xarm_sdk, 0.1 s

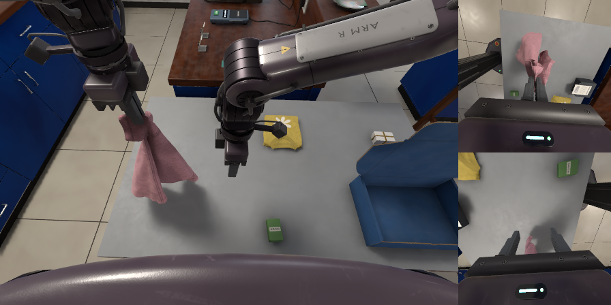R 408 -7 223, 0 7 -100, -100 0 0, 63. L 416 183 383, 0 0 -100, 100 0 0, 3. Base. Head 0 57. Camera 126 2 705, 54 0 -84, 0 -100 0
right.set_servo_cartesian([407.7, -7.1, 223.2, -179.8, 3.8, -89.9])
right.set_gripper_position(486)
left.set_servo_cartesian([416.5, 182.8, 383.2, -179.9, 0.1, 90.0])
left.set_gripper_position(27)
base.move(0.0, 0.0, 0.0)
head.move(-0.1, 57.3)

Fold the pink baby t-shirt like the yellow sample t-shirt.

right.set_servo_cartesian([410.9, -30.2, 223.5, -179.9, 7.7, -89.9])
left.set_servo_cartesian([416.9, 178.7, 390.4, -179.9, 0.0, 89.9])
left.set_gripper_position(14)
